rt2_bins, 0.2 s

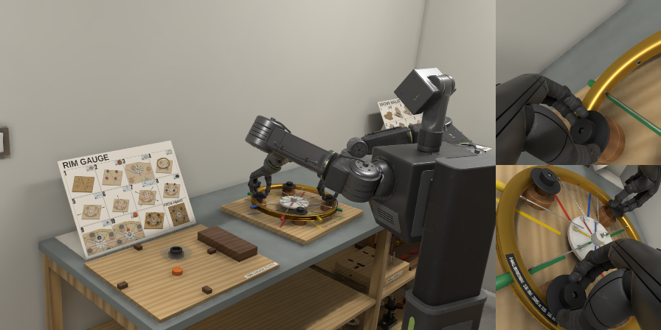R 502 -15 79, -2 -7 -100, 32 94 -7, 30, tips 13 18 104, 20 60 105, 6 60 105, -8 34 56, -18 33 50. L 596 225 79, -5 -3 -100, -85 -52 6, 30, tips 13 -18 104, 20 -61 106, 5 -61 105, -8 -34 55, -18 -33 50. Base. Camera -1035 1108 787, 85 -43 -31, -43 -90 7

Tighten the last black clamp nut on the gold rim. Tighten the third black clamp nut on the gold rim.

0 128 128 128 128 128 57 160 128 128 128 128 128 128 127 127 128 128 128 128 128 128 128 128 129 128 129 127 55 159 128 128 128 128 128 127 128 128 128 128 128 128 128 128 128 128 128 128
